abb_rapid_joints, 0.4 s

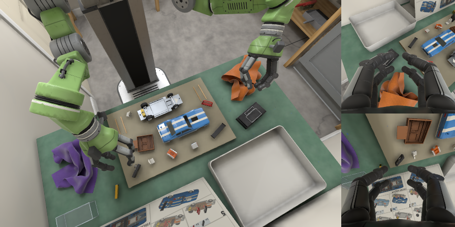R joints 0 -4 54 74 46 -121 -35, 603 -177 128, 43 7 -90, 17 97 16, 42, tips 18 -29 147, 18 29 146, -18 29 146, -18 -29 146. L joints 34 -20 75 58 78 -113 69, 557 320 150, 59 -40 -70, -56 -83 1, 16, tips 18 16 147, 18 -16 146, -18 -16 146, -18 16 146. Torso joints 738. Base. Camera 709 -37 643, -33 11 -94, 40 91 -3
T_ROB_R: MoveAbsJ [-0.2,-4.4,54.0,74.2,45.6,-121.3,-34.7], vmax, fine, tool0;
T_ROB_R: g_MoveTo 42.1;
T_ROB_R: Set_thumb [18.4,-29.2,146.8];
T_ROB_R: Set_index [18.4,28.9,146.3];
T_ROB_R: Set_middle [-18.4,28.9,146.3];
T_ROB_R: Set_ring [-18.4,-28.9,146.3];
T_ROB_L: MoveAbsJ [34.1,-19.8,75.2,58.0,78.2,-112.7,68.7], vmax, fine, tool0;
T_ROB_L: g_MoveTo 16.0;
T_ROB_L: Set_thumb [18.4,15.8,146.6];
T_ROB_L: Set_index [18.4,-16.2,146.4];
T_ROB_L: Set_middle [-18.4,-16.2,146.5];
T_ROB_L: Set_ring [-18.4,16.4,146.4];
Set_torso [738.0];
Set_base [0.0,0.0,0.0];

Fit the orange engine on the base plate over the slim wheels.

T_ROB_R: MoveAbsJ [-7.2,2.3,49.5,71.1,39.8,-124.6,-57.7], vmax, fine, tool0;
T_ROB_R: g_MoveTo 42.0;
T_ROB_R: Set_thumb [18.4,-29.4,146.8];
T_ROB_R: Set_index [18.4,29.2,145.7];
T_ROB_R: Set_middle [-18.4,29.2,145.7];
T_ROB_R: Set_ring [-18.4,-29.2,146.3];
T_ROB_L: MoveAbsJ [37.1,-18.8,73.9,57.0,81.9,-112.6,64.8], vmax, fine, tool0;
T_ROB_L: g_MoveTo 15.7;
T_ROB_L: Set_index [18.4,-16.3,146.4];
T_ROB_L: Set_middle [-18.4,-16.3,146.8];
T_ROB_L: Set_ring [-18.4,16.8,146.8];
Set_base [0.0,-0.1,0.0];
